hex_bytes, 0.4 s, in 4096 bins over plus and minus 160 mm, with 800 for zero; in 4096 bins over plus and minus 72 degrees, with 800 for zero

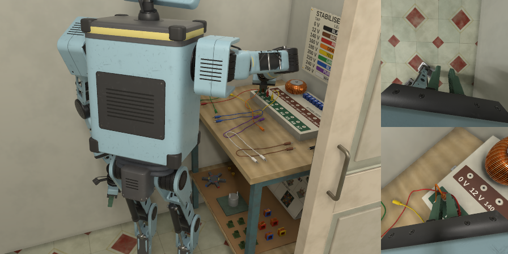R 364 796 1692, 12 82 56, 98 -1 -19, 10. L -409 1208 1302, -25 97 -7, -14 4 99, 20. Base. Camera 1682, -1 52 86, 100 2 0

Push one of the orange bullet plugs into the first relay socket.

8328057B67FE8047FFC58800800800800800800D0A800800800
